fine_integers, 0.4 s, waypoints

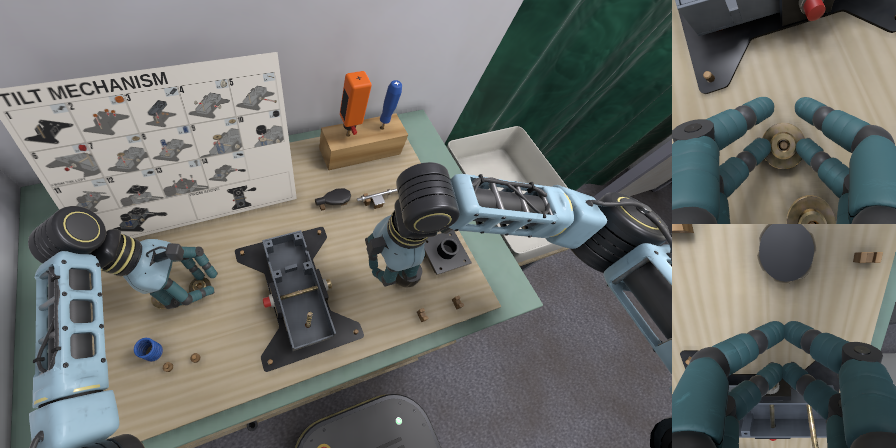R 427 -39 113, 0 0 -100, -100 0 0, 0, tips 19 -6 130, 19 7 130, -19 5 131, -19 -8 131. L 515 274 50, -21 -59 -78, -94 34 0, 14, tips 19 15 130, 19 -15 130, -19 -18 131, -19 18 131. Base. Camera 253 182 692, 42 -25 -87, -33 -94 11
42663,-3870,11338,-22194,22198,-23,0,1853,-614,13020,1857,694,13005,-1857,516,13067,-1857,-790,13060,51454,27433,5011,14559,-20833,5173,1400,1853,1531,13047,1857,-1488,13043,-1857,-1838,13119,-1857,1798,13128,0,0,0

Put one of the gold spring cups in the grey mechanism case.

42669,-3865,11337,-22194,22198,-22,45,1853,-504,12931,1857,319,12902,-1857,202,12864,-1857,-472,12862,51425,27461,7039,14558,-20831,5177,169,1853,1135,12890,1857,-747,12758,-1857,-794,12781,-1857,749,12788,-5,-13,1
